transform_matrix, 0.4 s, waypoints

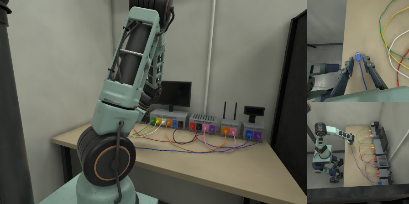R 367 177 49, -12 48 -87, 97 23 -1, 32. Base. Camera -218 -215 363, 91 37 -19, 38 -92 2
matrix: -0.196 0.973 -0.123 0.367 0.845 0.231 0.481 0.177 0.497 -0.010 -0.868 0.049; gripper: 0.032
base: 0.000 0.000 0.000

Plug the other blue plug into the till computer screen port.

matrix: -0.195 0.973 -0.122 0.365 0.846 0.230 0.481 0.184 0.496 -0.009 -0.868 0.024
